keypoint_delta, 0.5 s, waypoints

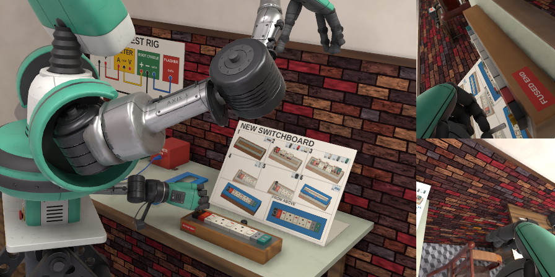R 210 138 1080, 0 100 0, 93 0 38, 96, tips 15 -12 123, 21 106 124, 4 106 125, -13 107 122, -28 104 102. L 22 652 1419, 50 26 82, -85 -1 53, 0, tips 18 -37 107, 19 -52 109, 7 -44 67, -10 -41 60, -22 -41 55. Base. Camera 744, 2 31 95, 100 -6 0

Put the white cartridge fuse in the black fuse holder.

R500500500 L500506498497499503504499498t500496498i500503498m500500499r500500500l500500500 B500500500
